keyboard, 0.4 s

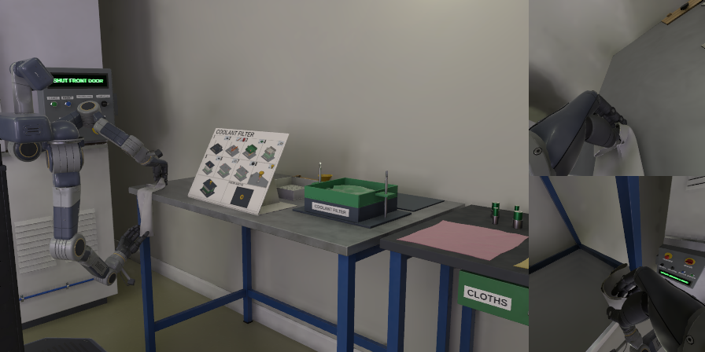R -497 572 1948, 72 -67 18, -24 0 97, 23, tips 16 27 124, 21 64 125, 4 66 125, -13 65 122, -27 67 109. L -437 381 2050, 12 97 21, -43 24 -87, 0, tips 17 -36 124, 25 -47 124, 5 -44 125, -13 -47 122, -27 -49 110. Base. Camera 1270, 0 17 99, 100 1 0

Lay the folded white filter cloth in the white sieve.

R> x13 thumb 0 5 0 index 0 -6 0 middle 0 -5 0 ring 0 -6 0 little 0 -5 0
